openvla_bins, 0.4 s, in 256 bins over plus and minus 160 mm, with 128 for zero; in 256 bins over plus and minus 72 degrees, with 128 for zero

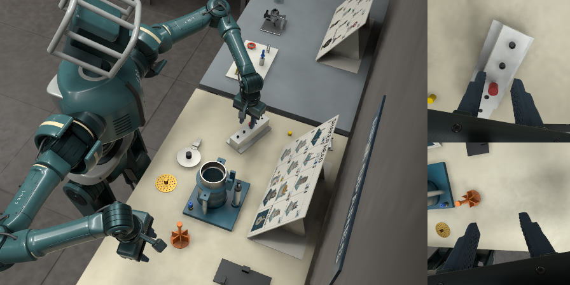R -170 269 1204, 19 47 86, -26 87 -42, 53. L 124 -74 1734, -2 60 80, -82 -47 33, 34. Base. Camera 2294, 3 -61 -79

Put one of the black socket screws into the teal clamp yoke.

128 128 128 128 128 128 123 124 143 145 127 127 128 80 128 128 128
